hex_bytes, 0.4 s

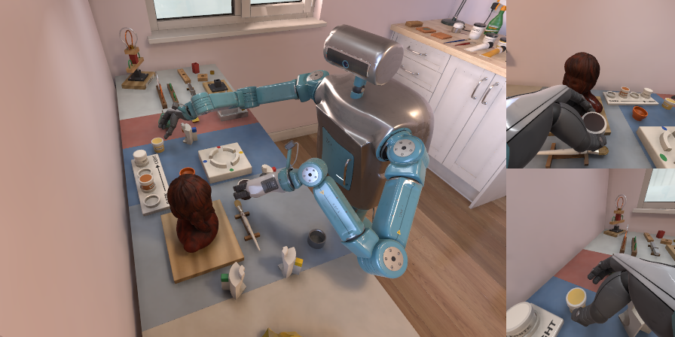R -339 664 971, -58 76 -29, -44 1 90, 63, tips 15 8 124, 21 86 125, 4 87 126. L -8 619 620, -43 67 60, 81 0 59, 40, tips 15 -18 124, 21 -73 125, 4 -72 125. Base. Camera 759, 2 66 75, 100 -2 0

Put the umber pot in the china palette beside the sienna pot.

7A98457FC76D7D689355D800800800800800800800800800800800800800800800BD3800800800800800800800800800800800800
